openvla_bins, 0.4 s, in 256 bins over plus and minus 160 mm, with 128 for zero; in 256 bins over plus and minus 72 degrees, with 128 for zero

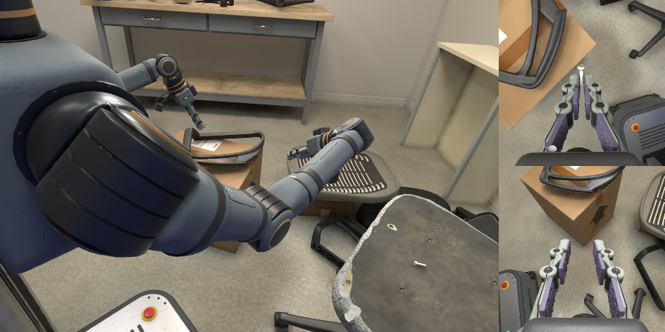R 144 -33 882, -43 16 89, 89 -6 45, 31. L -179 -149 1054, 37 71 60, 47 42 -78, 4. Camera 1166, 5 -82 -57

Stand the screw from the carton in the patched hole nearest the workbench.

150 149 116 154 125 88 57 202 159 98 142 172 132 0
